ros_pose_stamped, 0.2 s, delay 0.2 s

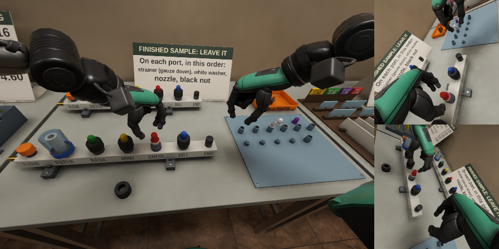R 368 -260 171, 0 0 -100, 82 57 0, 13, tips 15 27 124, 15 66 126, 7 43 74, -10 40 66, -22 39 59. L 424 -35 135, -1 -1 -100, -53 84 -1, 37, tips 15 -21 124, 24 -73 125, 6 -73 125, -10 -40 66, -22 -40 59. Base. Head -19 36. Camera 150 -29 407, 67 -26 -69, -32 -95 5
right_pose: {position: {x: 0.3680, y: -0.2597, z: 0.1714}, orientation: {x: -0.463, y: -0.887, z: 0.000, w: 0.002}}
right_gripper: {position: 0.0128}
right_thumb: {thumb_x: 0.0152, thumb_y: 0.0270, thumb_z: 0.1243}
right_index: {index_x: 0.0149, index_y: 0.0662, index_z: 0.1257}
right_middle: {middle_x: 0.0067, middle_y: 0.0434, middle_z: 0.0737}
right_ring: {ring_x: -0.0101, ring_y: 0.0401, ring_z: 0.0658}
right_little: {little_x: -0.0218, little_y: 0.0393, little_z: 0.0594}
left_pose: {position: {x: 0.4242, y: -0.0349, z: 0.1348}, orientation: {x: 0.278, y: -0.960, z: 0.004, w: 0.005}}
left_gripper: {position: 0.0373}
left_thumb: {thumb_x: 0.0146, thumb_y: -0.0207, thumb_z: 0.1240}
left_index: {index_x: 0.0239, index_y: -0.0731, index_z: 0.1254}
left_middle: {middle_x: 0.0058, middle_y: -0.0729, middle_z: 0.1247}
left_ring: {ring_x: -0.0097, ring_y: -0.0403, ring_z: 0.0658}
left_little: {little_x: -0.0216, little_y: -0.0395, little_z: 0.0591}
base: {forward: 0.0000, left: 0.0000, turn_left: 0.000}
head: {pan: -0.330, tilt: 0.620}

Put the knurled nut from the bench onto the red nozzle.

right_pose: {position: {x: 0.3680, y: -0.2593, z: 0.1715}, orientation: {x: -0.463, y: -0.887, z: 0.000, w: 0.002}}
right_gripper: {position: 0.0133}
right_thumb: {thumb_x: 0.0151, thumb_y: 0.0270, thumb_z: 0.1243}
right_index: {index_x: 0.0149, index_y: 0.0657, index_z: 0.1257}
right_middle: {middle_x: 0.0066, middle_y: 0.0435, middle_z: 0.0739}
right_ring: {ring_x: -0.0102, ring_y: 0.0404, ring_z: 0.0658}
right_little: {little_x: -0.0216, little_y: 0.0395, little_z: 0.0592}
left_pose: {position: {x: 0.3844, y: 0.0218, z: 0.1315}, orientation: {x: 0.279, y: -0.960, z: 0.004, w: 0.006}}
left_gripper: {position: 0.0367}
left_thumb: {thumb_x: 0.0147, thumb_y: -0.0207, thumb_z: 0.1240}
left_middle: {middle_x: 0.0058, middle_y: -0.0730, middle_z: 0.1247}
left_ring: {ring_x: -0.0098, ring_y: -0.0400, ring_z: 0.0659}
left_little: {little_x: -0.0213, little_y: -0.0395, little_z: 0.0584}
